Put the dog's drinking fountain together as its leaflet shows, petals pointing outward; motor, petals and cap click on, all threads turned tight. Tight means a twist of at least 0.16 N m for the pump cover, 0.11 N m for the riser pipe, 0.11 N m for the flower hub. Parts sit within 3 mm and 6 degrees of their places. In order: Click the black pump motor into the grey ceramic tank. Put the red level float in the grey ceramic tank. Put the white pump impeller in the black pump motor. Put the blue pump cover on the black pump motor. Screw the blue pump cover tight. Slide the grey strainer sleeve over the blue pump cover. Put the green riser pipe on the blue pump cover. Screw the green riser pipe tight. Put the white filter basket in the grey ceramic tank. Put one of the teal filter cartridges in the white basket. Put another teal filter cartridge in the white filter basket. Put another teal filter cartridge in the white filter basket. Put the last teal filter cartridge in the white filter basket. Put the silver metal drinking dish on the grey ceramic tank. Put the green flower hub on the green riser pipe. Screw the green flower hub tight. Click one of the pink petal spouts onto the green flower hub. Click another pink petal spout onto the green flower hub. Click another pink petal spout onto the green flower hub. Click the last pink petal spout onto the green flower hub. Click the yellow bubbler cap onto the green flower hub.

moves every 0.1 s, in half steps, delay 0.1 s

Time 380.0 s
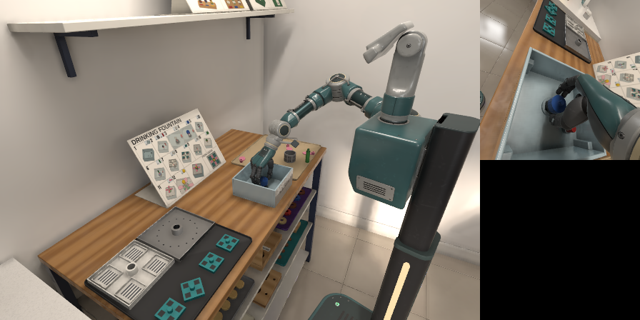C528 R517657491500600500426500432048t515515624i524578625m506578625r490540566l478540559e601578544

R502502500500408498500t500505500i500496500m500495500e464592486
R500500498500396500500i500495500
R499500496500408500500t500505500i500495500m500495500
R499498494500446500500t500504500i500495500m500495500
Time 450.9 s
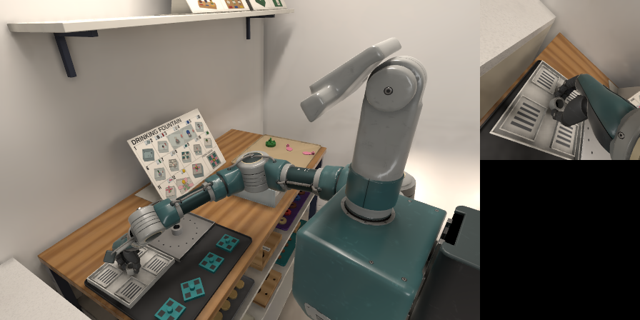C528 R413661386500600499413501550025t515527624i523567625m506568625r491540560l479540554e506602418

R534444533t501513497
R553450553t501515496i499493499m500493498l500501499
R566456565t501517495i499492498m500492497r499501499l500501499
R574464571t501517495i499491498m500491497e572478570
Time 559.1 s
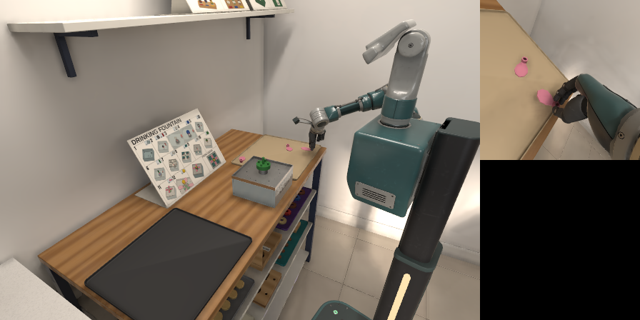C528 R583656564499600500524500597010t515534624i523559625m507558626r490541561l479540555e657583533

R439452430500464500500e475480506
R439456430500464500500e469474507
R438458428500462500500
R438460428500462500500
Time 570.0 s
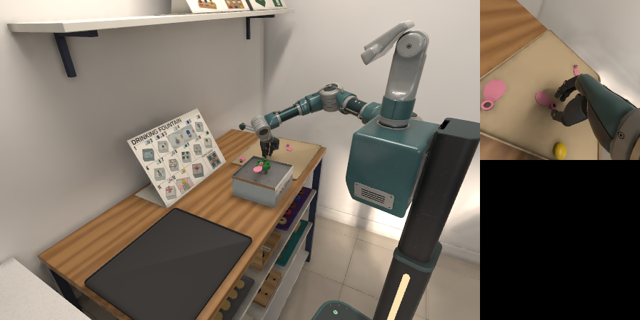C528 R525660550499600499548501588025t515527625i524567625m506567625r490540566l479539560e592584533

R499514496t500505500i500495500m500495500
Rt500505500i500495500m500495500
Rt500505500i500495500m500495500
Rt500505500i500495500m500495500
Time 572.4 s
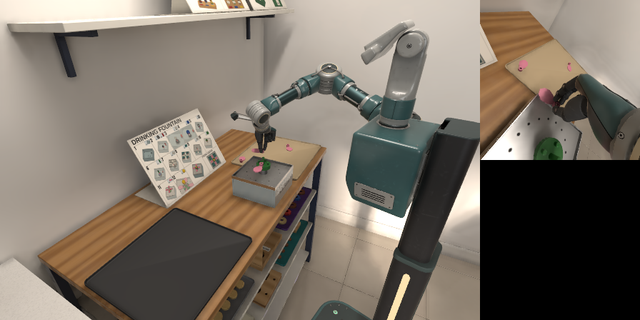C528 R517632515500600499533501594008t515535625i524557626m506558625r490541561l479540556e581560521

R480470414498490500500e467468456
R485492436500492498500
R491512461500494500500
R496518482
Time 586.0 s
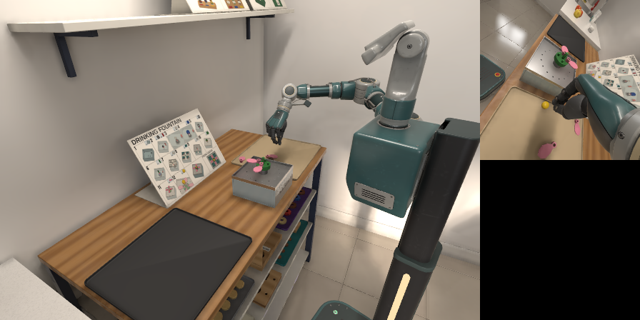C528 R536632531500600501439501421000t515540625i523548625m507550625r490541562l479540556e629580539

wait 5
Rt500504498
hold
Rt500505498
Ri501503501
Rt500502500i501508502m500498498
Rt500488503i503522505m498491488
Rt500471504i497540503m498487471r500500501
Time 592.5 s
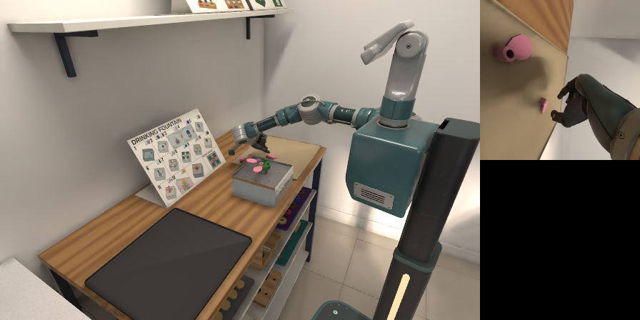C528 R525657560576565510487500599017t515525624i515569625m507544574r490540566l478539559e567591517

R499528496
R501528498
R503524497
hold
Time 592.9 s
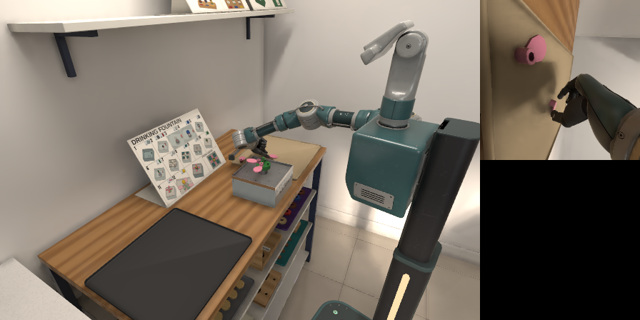C528 R525664560576565509488501599017t515525624i515569625m507544574r490540566l478539559e566596515

R501502496
hold
Rt500504500i500496500
hold
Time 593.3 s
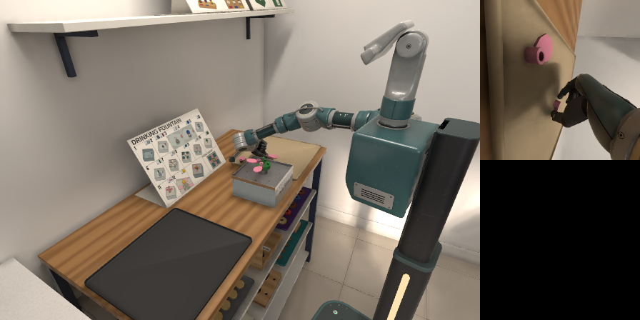C528 R525666560576565509488501599017t515525624i515569625m507544574r490540566l478539559e566597515

Rt500504500i500496500
Rt500504500i500496500
Rt500504500i500496500
Rt500504500i500496500
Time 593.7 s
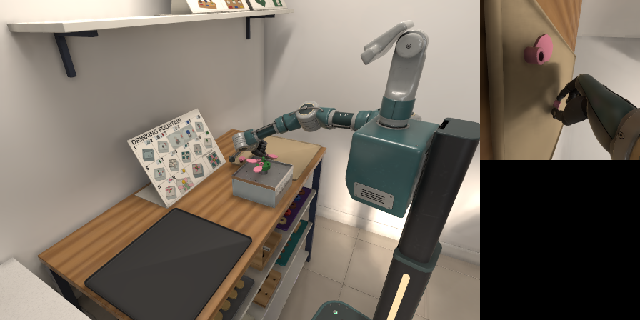C528 R525666560576565509488501599009t515530624i516563625m507544574r490540566l478539559e566597515

Rt500504500i500496500
Rt500504500i501495500
Rt500503499i500497499r500500499
Rt501506498i501493498m500500497r500500497l501500498
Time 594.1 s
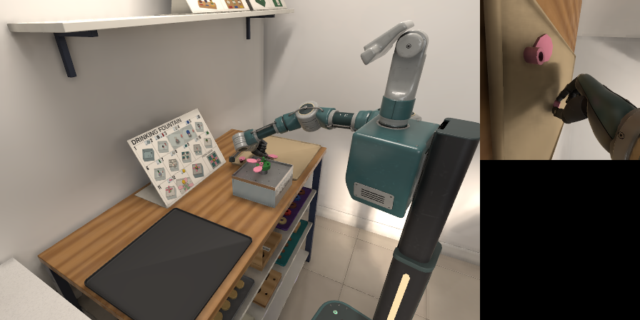C528 R525666560576565509488501599005t515533625i516561626m507544574r490540566l478539559e566597515

hold
Rt500508498i501492498m500500497r500500497l501500497
Rm500500497r500500497
Rt501508498i501493498m500500497r500500497l500500498
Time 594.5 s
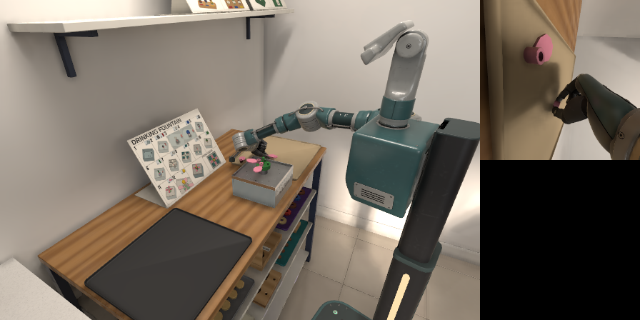C528 R525666560576565509488501599004t515533624i516559626m507544571r490540563l479539556e566597515

Rm500500497r500500497l500500498
hold
Rm500500497r500501498l500501498
hold
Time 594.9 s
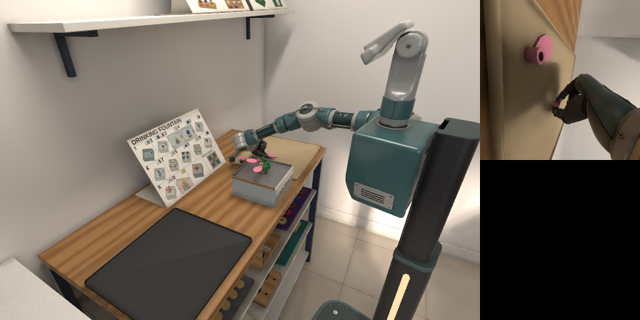C528 R525666560576565509488501599004t515533624i516559625m507544567r490540560l479540554e566597515

hold
R501476498499500506500m500500499r499501499l500501499
R501456498499500513500
R504452501497500523500
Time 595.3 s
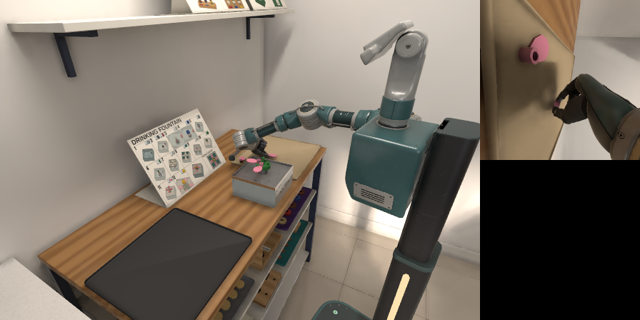C528 R525663560574567509488500599004t515533624i516559625m507545565r490541558l478541552e567596516

R506464499495500532500
R506470501496500536500e559456542
R506476499495500538500e558460538
R506480499495502538500e566472536
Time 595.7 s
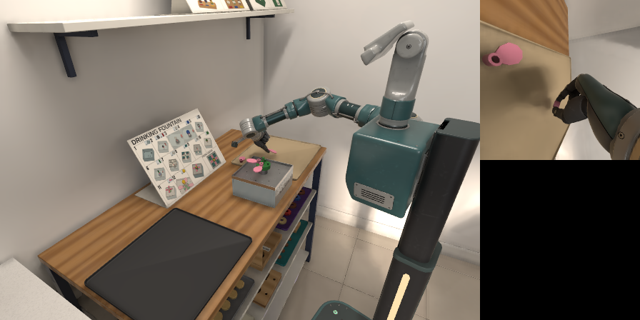C528 R525656560557582507487500599004t515533624i516559625m507545565r490542558l478541552e578586525

R506482499495502538500e567482534
R508484500495500538500
R508484500496500538500
R508486500496500538500
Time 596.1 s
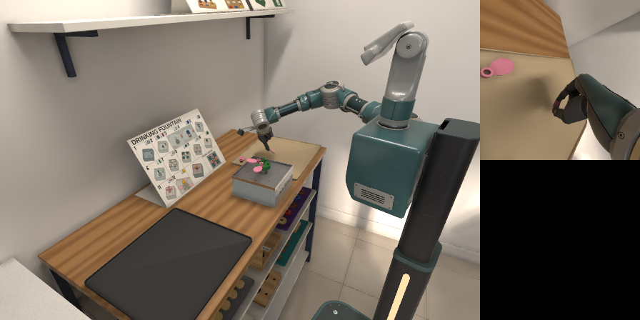C528 R525653560534594504488501599004t515533624i516559625m507545565r490542558l478541552e592580533

R506488499495500538500
R506488501495500538500
R506490501495500538500
R508492500496500538500
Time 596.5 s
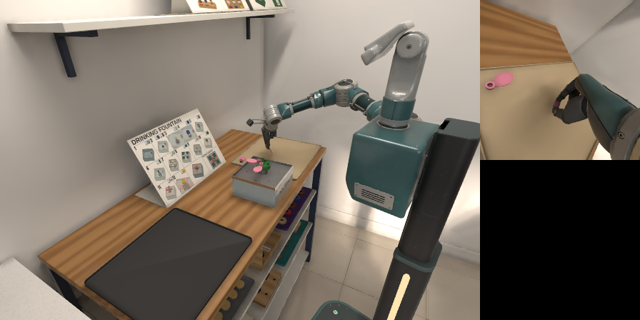C528 R526651561504600500487501599004t515533624i516559625m507545565r490542558l478541552e607580537

R506492499496500538500
R506492499495500538500e563508506
R506492499495500538500e564510503
R508494500496500538500
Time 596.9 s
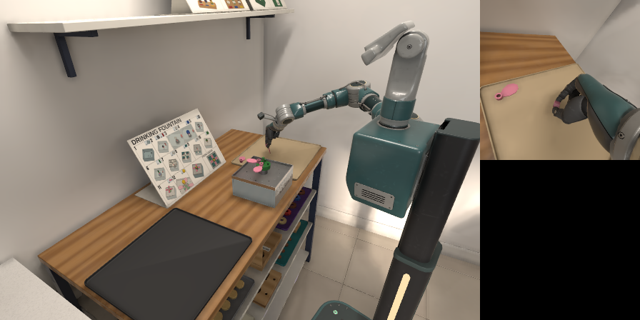C528 R526649561476597496487501599004t515533624i516559625m507545565r490542558l478541552e621582540

R508496500496500538500t503508498i501494498r500501499
R506496501495500538500
R506498499495500538500
R506500499496500538500
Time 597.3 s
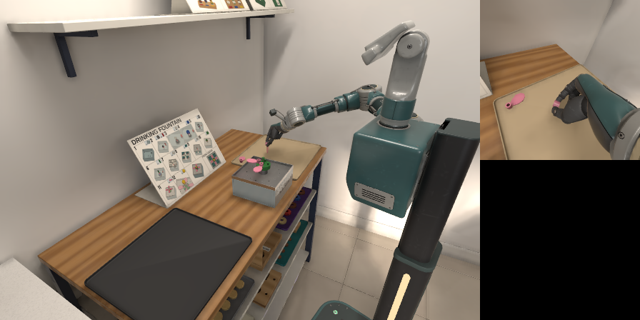C528 R526648562450586493487501599004t516533624i516559625m507545565r490542557l478541552e634587539

R506502499496500538500
R506504499495498538500
R506510499496500538500
R504516499497500531500t500508498
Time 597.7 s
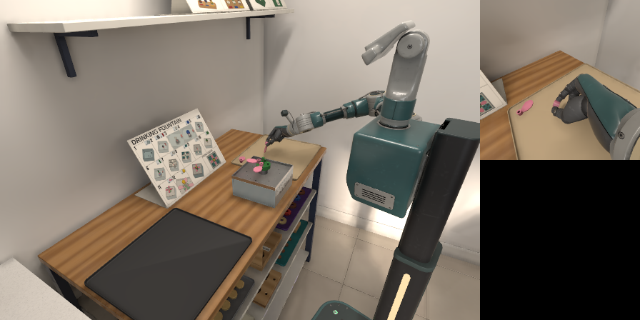C528 R527648562428569490487501599004t517533624i516559625m507545565r490542557l478541552e644593538

R503522497497500523500
R501514498499500513500
hold
hold
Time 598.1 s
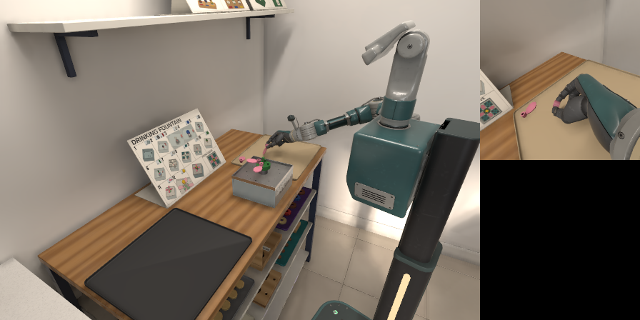C528 R527651562419558489487500599004t516533624i516559625m507545565r490542557l478541552e648600536

R500498498
R500500498
R500508498
R501516498
R503520497
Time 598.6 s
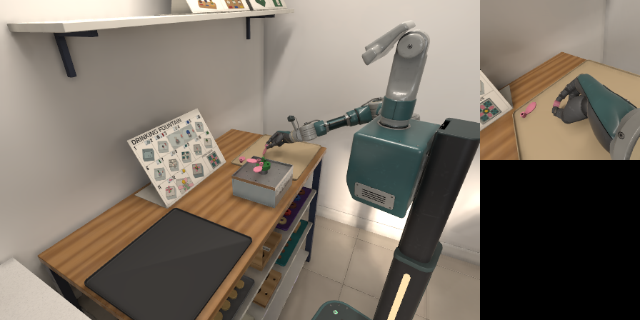C528 R527652562419558489487500599004t516533624i516559625m507545565r490542557l478541552e648600536

R507518496
R512514497
R518510498
R518512498
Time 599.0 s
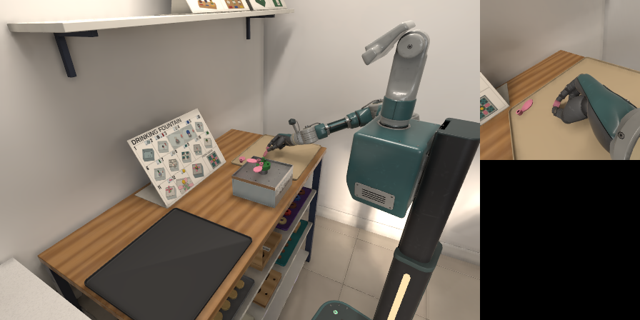C528 R529655562419558489487500599004t516533624i516559625m507545565r490542557l478541552e648602536

R516514498
R516516496
R514516497e506498499
R512518497e506500499
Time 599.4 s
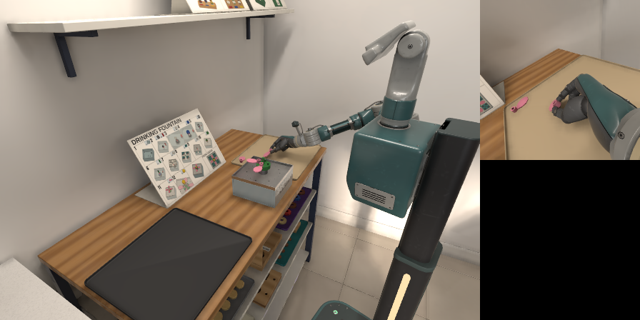C528 R532658562419558489487500599004t516533624i516559625m507545565r490542557l478541552e651603535

R510516498
R510520498
R508518498
R505512497
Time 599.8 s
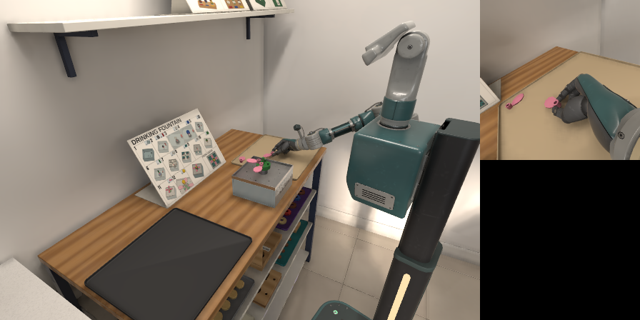C528 R534663563419558489487500599003t516534624i516559625m507545565r490542557l478541552e652604534

hold
hold
hold
Rt500504499i500497499
Rt499500500i500499500
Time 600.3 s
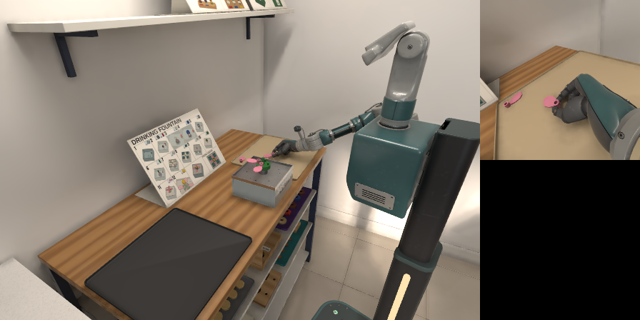C528 R535664562419558489487500599003t516534624i516559625m507545565r490542557l478541552e652604534

Rt500499500i500501500
Rt500498500i500501500
Rt501498500i500502500
Rt501497500i500503500
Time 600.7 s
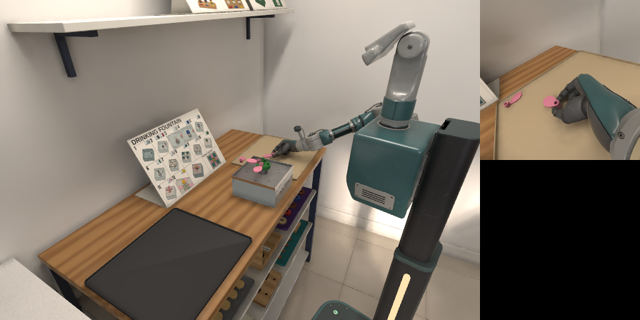C528 R535664562419558489487500599006t516532625i516561626m507545565r490542557l478541552e652604534

Rt500493500i500508500m500499503r500498502l500499502
Rt499494500m500498504r500499504l500500504
Ri499505500m500498504l500498507
Rm499500506r500500502l500499506
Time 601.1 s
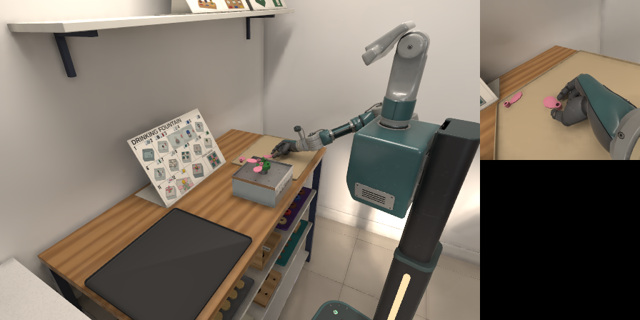C528 R535664562419558489487500599015t516526625i516568626m507543567r490541559l478541554e652604534

Rr500500502l500499505
Rr500500502l500500505
Rm500501502r500500502l500500505
Rr500500502
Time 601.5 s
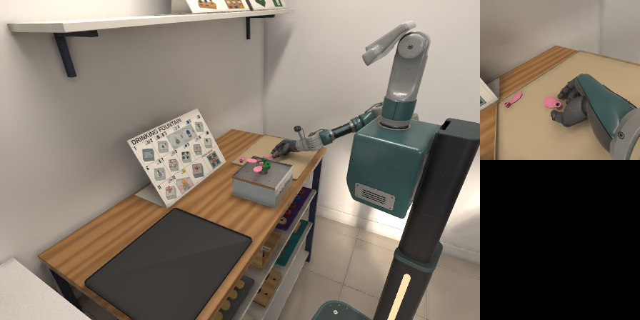C528 R535664562420558490487500599017t515525625i515570626m506543573r490541562l479539559e652604534

Rr500500502l500500502
hold
Rr500499501l500501500
R500492500
R500476500l500501499
R498464499501500494500
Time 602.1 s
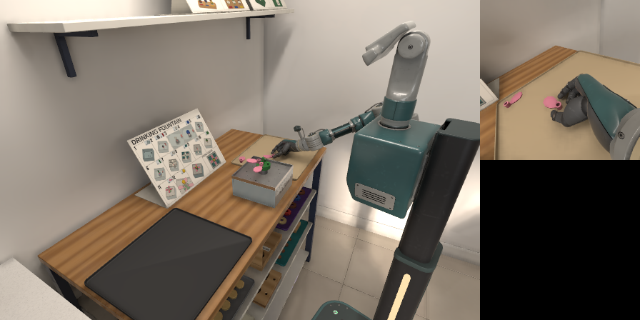C528 R535663562420559490488500599017t515524625i515570626m506544574r490540566l479539562e652604534

R497464497502502481500l500500499
R495470495502502473500l500500498
R493480496501502467500
R493486497502502463500
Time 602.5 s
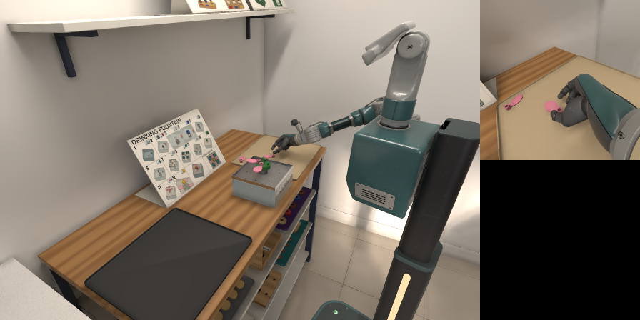C528 R535657563427567491489501599017t515524625i515570626m506544574r490540566l479539561e651598535

R495488497502502463500
R495490495502504463500
R495490495504504462500
R493492496504504462500
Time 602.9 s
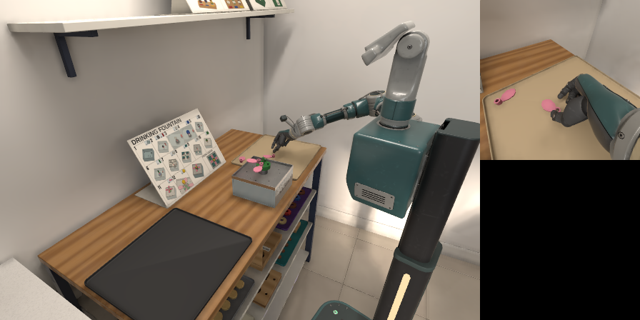C528 R534656562447585493491503600017t515524625i515570626m506544574r490540566l478539560e643593538

R493494497504504464500
R493494496504504464500
R495494495504504462500
R495494495504504464500
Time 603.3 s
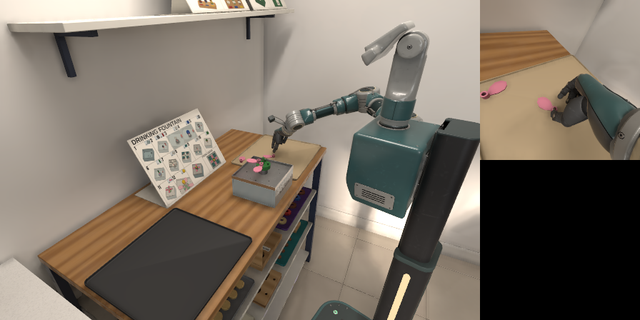C528 R534655562468595496494502600017t515524625i515570626m506544574r490540566l478539560e631589540

R495498495502504467500e438480498
R495498497502502473500
R495496497502502483500
R499498496502502491500
